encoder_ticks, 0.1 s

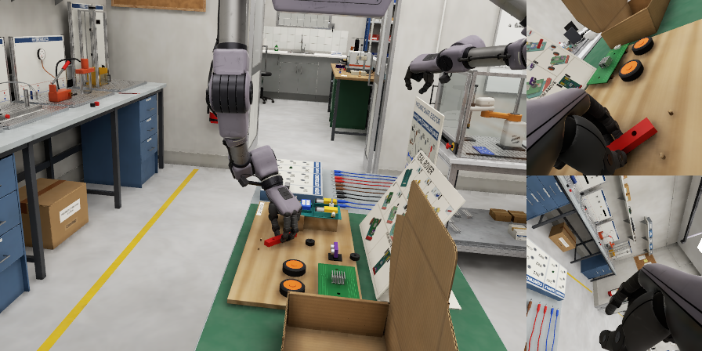R joints -40 57 135 21 -17 -15, 398 -310 430, 64 -6 -77, 46 83 32, 10, tips 15 28 124, 22 64 126, 5 43 74, -11 40 66, -27 38 59. L joints -23 -3 68 -155 75 34, 63 68 32, -2 -2 -100, 67 74 -3, 12, tips 14 -33 124, 22 -60 125, 5 -60 125, -11 -40 59, -27 -37 54. Torso joints 789. Base. Camera -1119 29 597, 95 8 -31, 10 -99 6
1599,2691,3578,2281,1854,1872,10,15,28,124,22,64,126,5,43,74,-11,40,66,-27,38,59,1783,2012,2824,289,2900,2433,12,14,-33,124,22,-60,125,5,-60,125,-11,-40,59,-27,-37,54,789,0,0,2048

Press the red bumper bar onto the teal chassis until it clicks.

1625,2552,3596,2431,1779,1659,2,15,33,124,21,57,126,5,43,74,-11,40,66,-27,38,59,1752,2010,2910,287,2948,2461,0,19,-67,109,21,-42,118,5,-43,117,-11,-40,58,-27,-38,53,789,0,0,2048
